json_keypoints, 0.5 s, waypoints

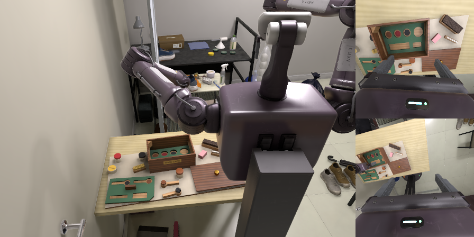R 479 -121 1455, 0 0 -100, 0 -100 0, 110. L 465 285 1073, 0 0 -100, 0 -100 0, 110. Base. Camera -547 242 1878, 80 4 -60, 3 -100 -3
{"right": {"points": [479.6, -121.1, 1575.1, 479.1, -56.5, 1454.9, 479.1, -186.5, 1455.3]}, "left": {"points": [464.9, 285.2, 1193.3, 464.5, 219.9, 1073.4, 464.5, 349.9, 1073.1]}, "base": [0.0, 0.0, 0.000]}

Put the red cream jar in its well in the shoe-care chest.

{"right": {"points": [478.2, -121.4, 1575.8, 478.1, -56.6, 1455.7, 478.1, -186.6, 1455.9]}, "left": {"points": [463.7, 285.1, 1193.6, 463.7, 220.0, 1073.7, 463.7, 350.0, 1073.6]}, "base": [80.6, 19.9, -0.060]}
